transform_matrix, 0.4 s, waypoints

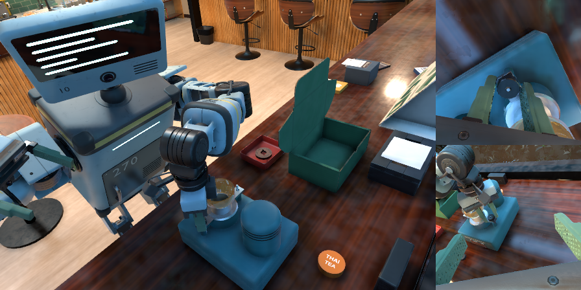R 344 -283 322, 77 49 -42, 51 -86 -7, 110. L 494 -80 132, 0 -1 -100, -71 70 0, 31. Base. Camera 846 -325 650, -58 55 -60, 74 66 -12
right matrix: 0.395 0.508 0.766 0.344 0.164 -0.859 0.485 -0.283 0.904 -0.066 -0.422 0.322; gripper: 0.110
left matrix: -0.704 -0.710 -0.003 0.494 -0.710 0.704 -0.008 -0.080 0.008 -0.003 -1.000 0.132; gripper: 0.031
base: 0.000 0.000 0.000

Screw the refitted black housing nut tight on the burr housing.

right matrix: 0.394 0.508 0.766 0.344 0.164 -0.859 0.485 -0.283 0.904 -0.065 -0.422 0.322
left matrix: -0.442 -0.897 0.000 0.494 -0.897 0.442 -0.008 -0.080 0.007 -0.003 -1.000 0.132
